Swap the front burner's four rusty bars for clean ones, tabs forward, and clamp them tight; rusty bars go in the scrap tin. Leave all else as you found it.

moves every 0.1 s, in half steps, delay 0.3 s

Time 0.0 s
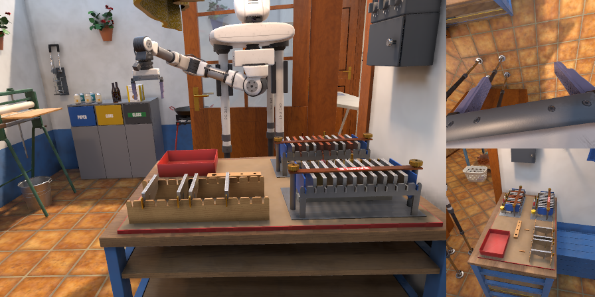C516 R414537589500600500400500496110e457504664

hold
B504499499
B513496497
B527491494
B541486490
B552483488
B559481486
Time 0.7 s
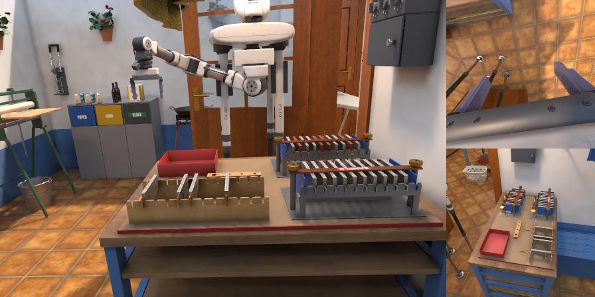C516 R413537587500600499400500497110e457504662

B562480485
B562479485
B558481486
B551483488
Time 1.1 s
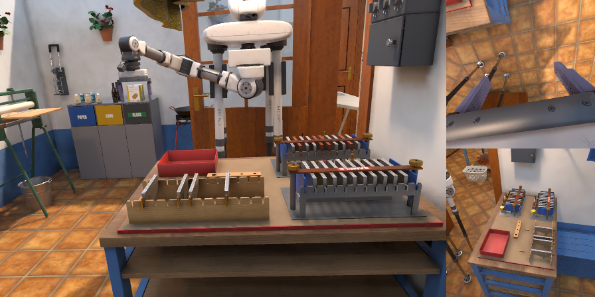C516 R402537570500600499400500500110e450504645

B540487490
B527491494
B513496497
hold
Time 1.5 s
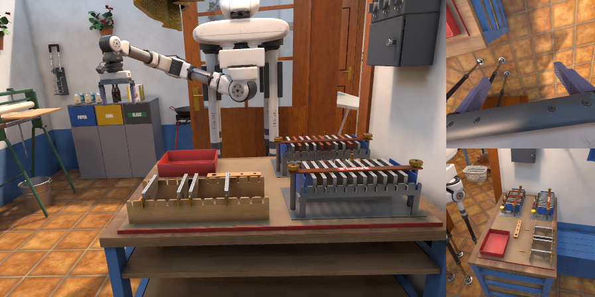C516 R391537551500600500400500504110e441504625

hold
hold
hold
hold
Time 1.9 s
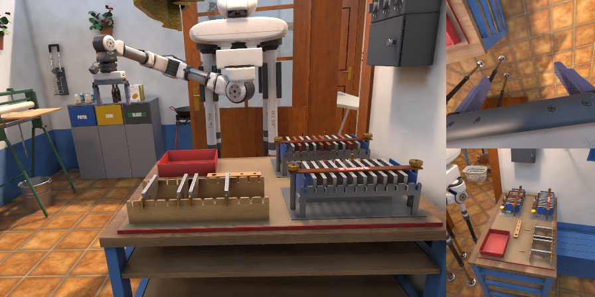C516 R388537548500600500400500505110e438504618

hold
hold
E503501
E515503
E527506
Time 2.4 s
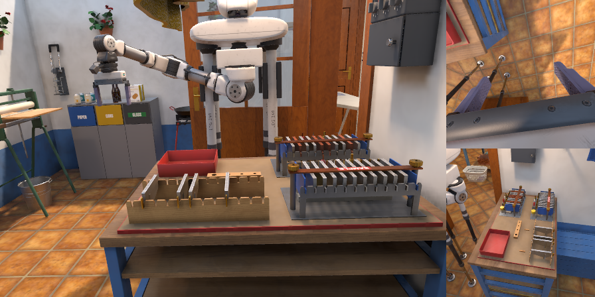C516 R388537548500600500400500505110e438504619

E529506
hold
hold
hold
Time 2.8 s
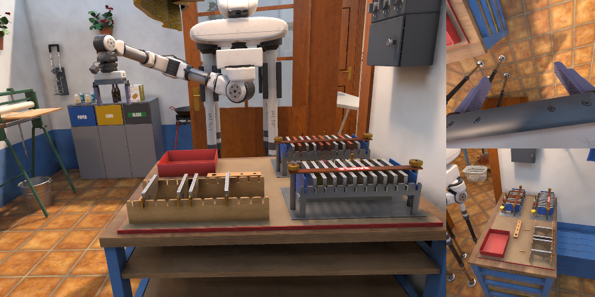C516 R388537548500600500400500505110e438504619

hold
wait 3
R529502490500506500500
R560504478500514500500
R592508466500522500500e501516514
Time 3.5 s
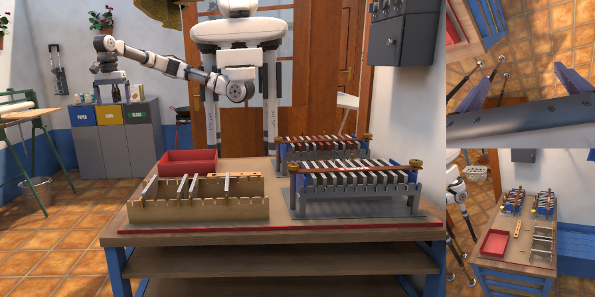C516 R388537548500600500400500505110e438504619

R613508459500528500460e494530508
R623510454500530500460
R627508452500532500460e502488496
R627510452500532498460e509462491
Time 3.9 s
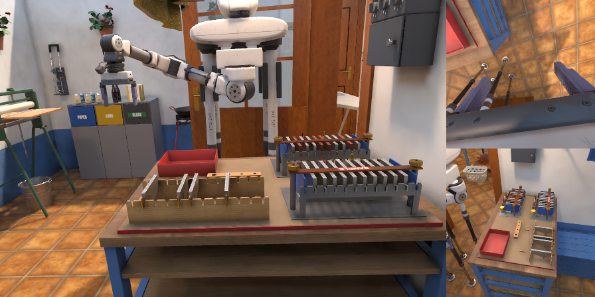C516 R399538544500600500401500513110e439505621

R629508452500532498460e505462482
R627510452500532498463e502464472
R627510452500530498500e500462464
R627510452500530498500e493472451
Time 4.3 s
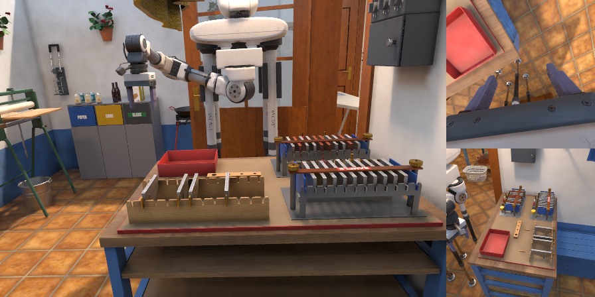C516 R423540535499600500406499535079e439504621

R629508452498532500500e482492435
R629508450498532500500e479496421
R629508450498532498500e480496407
R627508452500530498500e487490395
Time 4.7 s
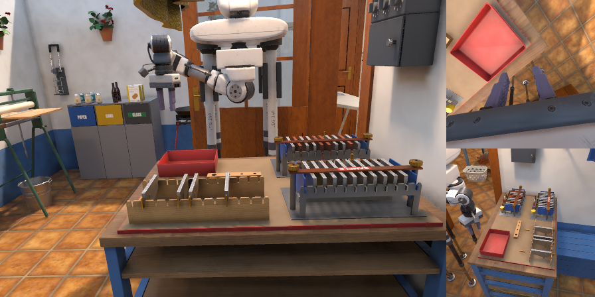C516 R449541525500600500416500554042e439497613

R627508452500530498500e489498381
R627510452500532500500e498498372
R627510450498532500500e507504362
R627508452498532500500e517508355
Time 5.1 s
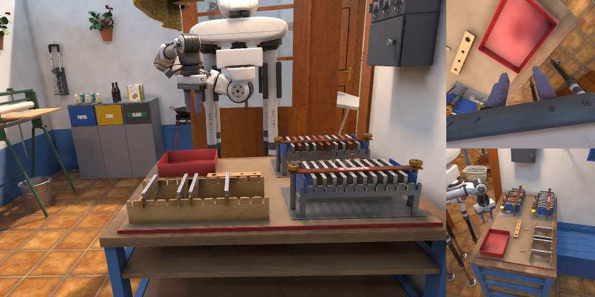C516 R474543515500600500430500571042e435496596

R627508452498532498500e529510354
R627508452498532498500e545504359
R627508452498530498500e559510359
R625508454498530500500e570500372
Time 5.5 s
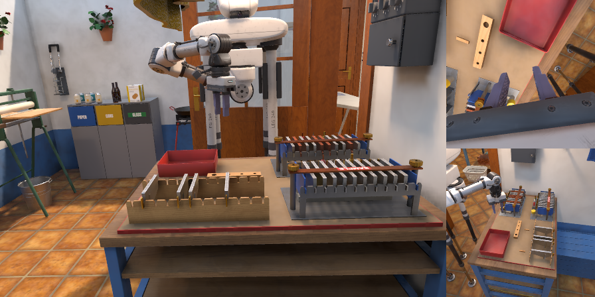C516 R500545506499600500446499584042e436496568

R617508455498530500500e575500386
R594506464498524500500e566508410
R568504474500518498500e548512439
R535502486
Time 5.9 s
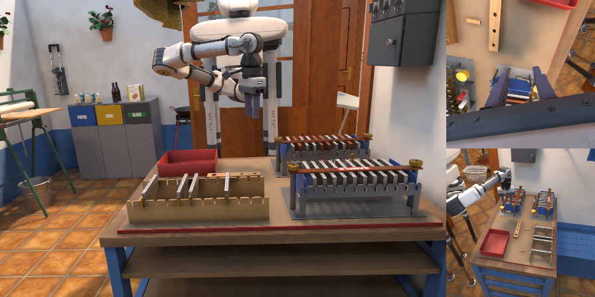C516 R525547496500600500465500594042e447497540

hold
R500500500
hold
hold
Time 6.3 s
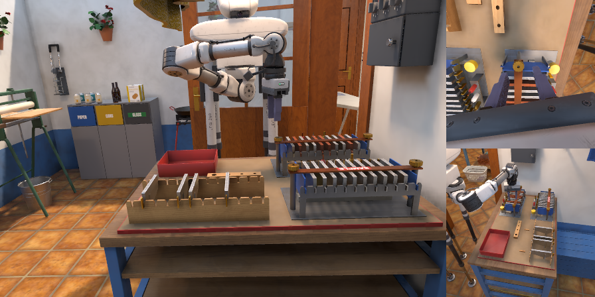C516 R540548490500600501478499598042e458498526

R504520498500504500500
R508538497500506500500
R510552495500508500500
R510552493498508500500
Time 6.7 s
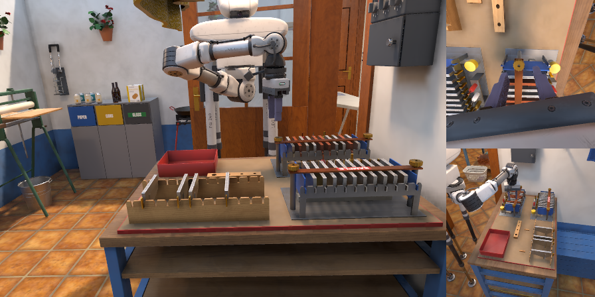C516 R540548490500600500478500598042e458498526

R508550495
R506546498500504500500
R502540498500502500500
R500532498
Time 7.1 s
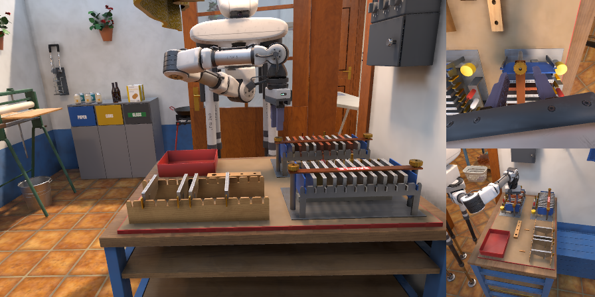C516 R542557489500600500483500599042e459501523

R498518500
hold
R500500500
R500500500500500500460
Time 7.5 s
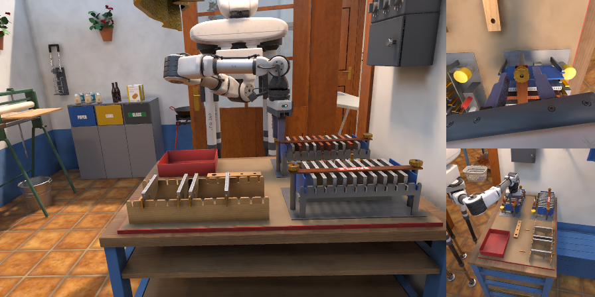C516 R543565489500600500485500599042e459504522

R500500500500500500460
R500500500500500500460
hold
hold
R500500498500500500473
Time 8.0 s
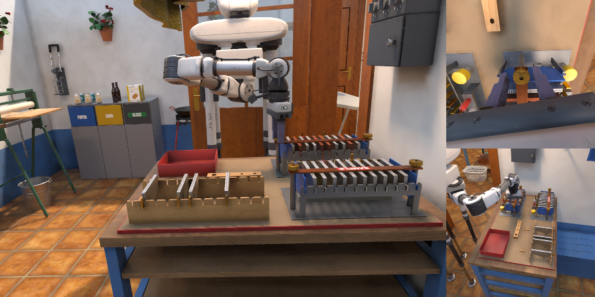C516 R543566489500600500485500599042e459505522

hold
hold
R500500498500452500500e498508498
R500500498500402500500
R500500498500374500500e497536490
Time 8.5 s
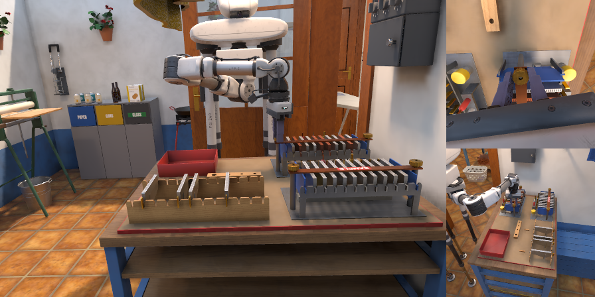C516 R543566489500600500484500599026e459505522

R500500498500372500500
R500500498500372500500e499532492
R500500498502372502500
R500500498502372502500
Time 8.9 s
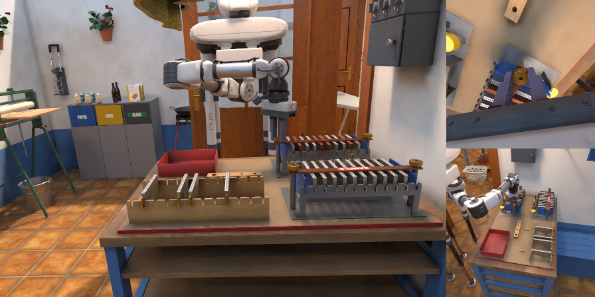C516 R543566489500600500428500570025e458509520

R500500498502370502500e503532490
R498500498500370502500
R498500498500372502500e500528494
R498500498500372502500e500508498
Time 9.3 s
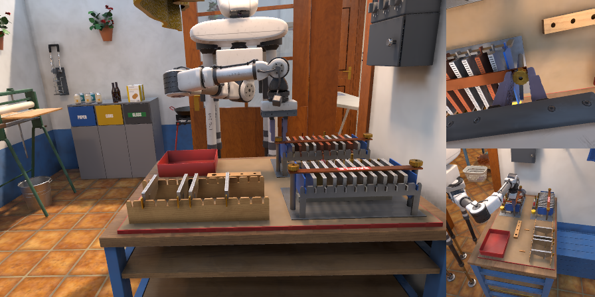C516 R543566489500600500401500488025e458516518

R498500498500372502500e500488502
R498500498500372502500e502494500
R498500498500372502500e500510498
R496500498500372502500e502494500
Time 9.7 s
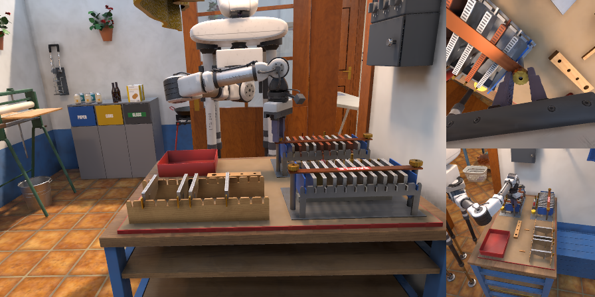C516 R543566489501600500447500415025e458521517

R496500498500372502500e502484502
R496500496500372502500
R498500496500372502500e504506496
R498500496500372502500e500486502
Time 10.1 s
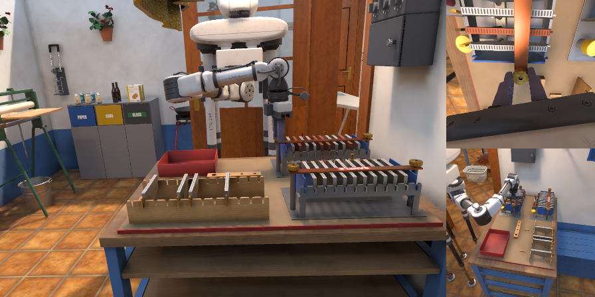C516 R543566490501600500532500405025e458521517

R498500496500372502500e500486502
R498500496500370502500
R498500496500370502500e502500498
R498500496500372502500e500484502
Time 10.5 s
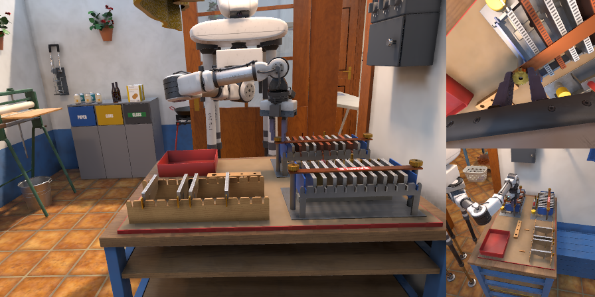C516 R543566490501600500594499466025e458521518

R498500496498380502510
R498500496498422502500e502504498
R500500496500466502500
hold
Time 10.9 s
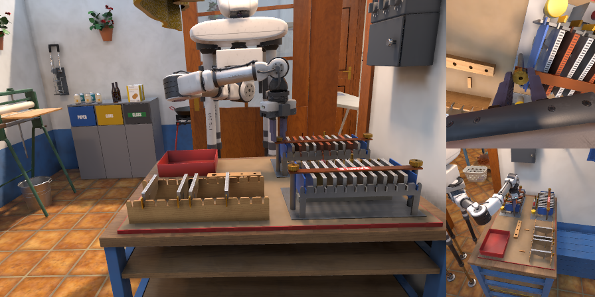C516 R543566490500600500586500551025e458520518

hold
hold
R500500500498510500500
R500500500498550500500e498488504
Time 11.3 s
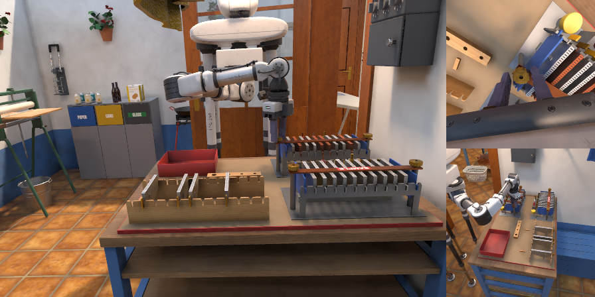C516 R543566489500600500570500571035e458521517

R500500500500596500500
R500500500500622498500e498470508
R500500500498628498500
R498500500498628500500e495462512
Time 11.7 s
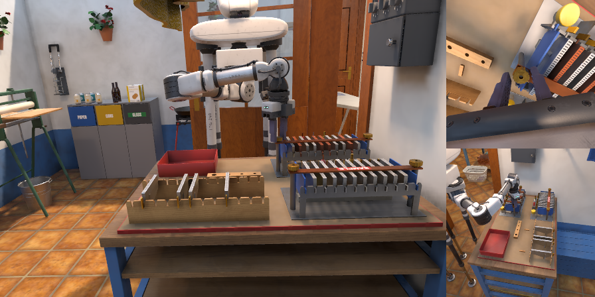C516 R543566489500600499584501554035e458520517

R500500500500628500500
R500500500500628500500e501460510
R500500502500628498500
R500498500498628498500e503460512
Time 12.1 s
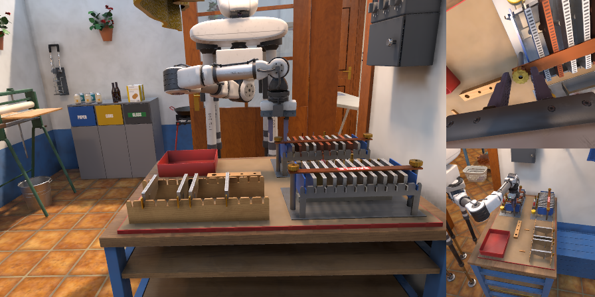C516 R543566489500600499595500469035e458514519

R500500500498628500500
R500500500500630500500
R500500500500630498500e502490504
R500500500498628498500
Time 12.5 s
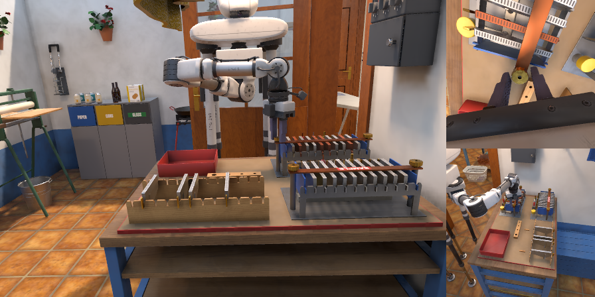C516 R543566489500600499536500407035e458507521

R500500500500628500500e498506498
R500500500500628500500
R500500500500628498500e500496502
R500500500498628500500e498502500
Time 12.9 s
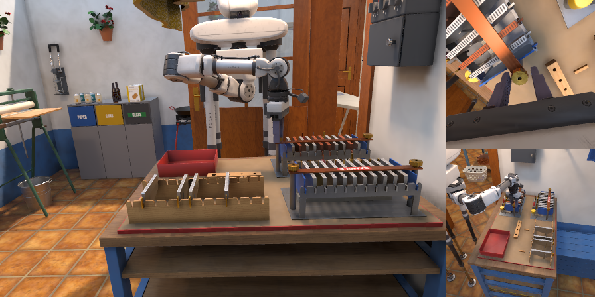C516 R543566489500600499450499413035e459503522

R500500500498628500500
R500500500500628500500e498508498
R500500500500630498500
R500500500498630498500e498510498
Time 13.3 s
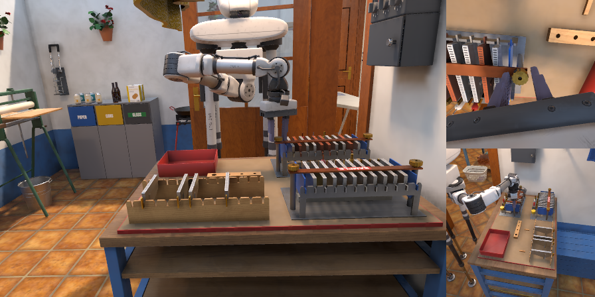C516 R543565489500600500401500484035e459502522

R500500500498628500500
R500500500500628500500
R500500500500620500465
R500500500498580500500
